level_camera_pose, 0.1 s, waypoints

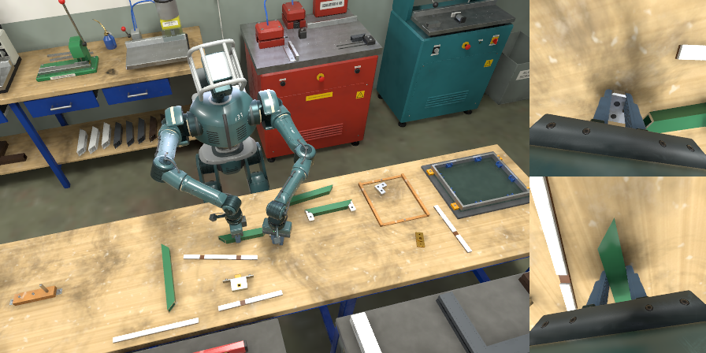R -186 1334 902, 0 100 -1, -20 1 98, 30. L -18 1336 874, 0 100 0, -97 0 24, 22. Base. Camera 2250, -4 73 68, 100 5 0
R453833475500600499480501598030 L496834469500600500403500524022 B500500500

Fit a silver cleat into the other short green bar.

R453834476500600499480501598000 L495833470500600500403500524000
